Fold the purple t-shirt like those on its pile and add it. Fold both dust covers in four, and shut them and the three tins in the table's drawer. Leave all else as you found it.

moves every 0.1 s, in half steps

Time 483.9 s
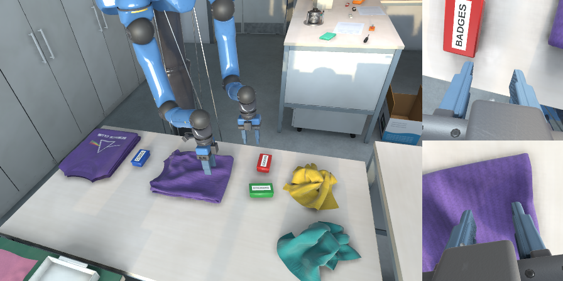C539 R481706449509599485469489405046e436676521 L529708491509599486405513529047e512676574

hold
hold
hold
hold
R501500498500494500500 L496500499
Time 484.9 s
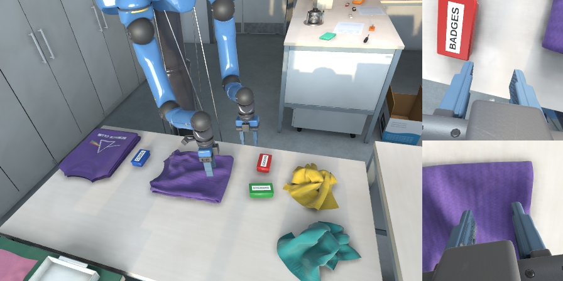C539 R482707448508599487485489402046e437675519 L526709489508599487405511529047e512675572

R504504493501474503500 L484502492503500502500
R504504493501472503500 L483502494
R505504492501472503500 L481504492502502501500
R504504491501472503500 L481504492503502502500
R504504491501470503500 L482504491
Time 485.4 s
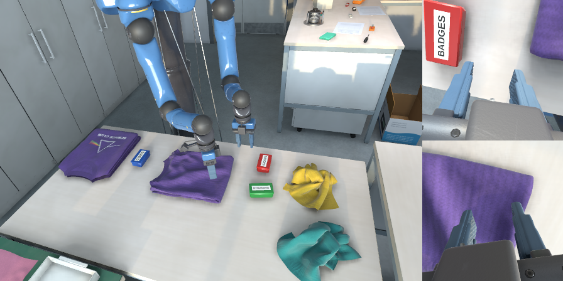C539 R483708445509599491512490401046e438674516 L521710487506599490405509531047e510674570

R504506491501468503500 L480504490503500502500
R505506492499468504500 L479504491
R505506492501468506500 L479504491503502502500
R507504490502466504500 L479504491
R505506489501466503503 L480504490503500502500
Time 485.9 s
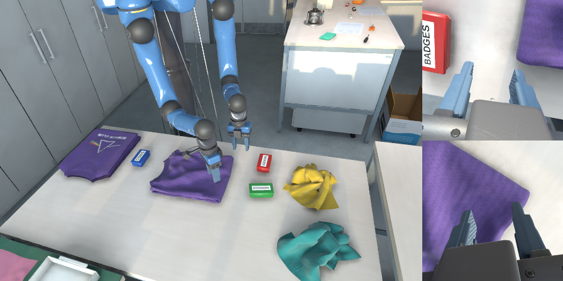C539 R485710442507600495543492410046e440671512 L515711484505600493405507532047e509672566

R504506491501468503500 L480504490503500502500
R504506491502468504500 L479502491
R504504491499468504500 L479504491503502502500
R505504492499468504500 L479504491503502502503
R505506492501470503500 L479502491
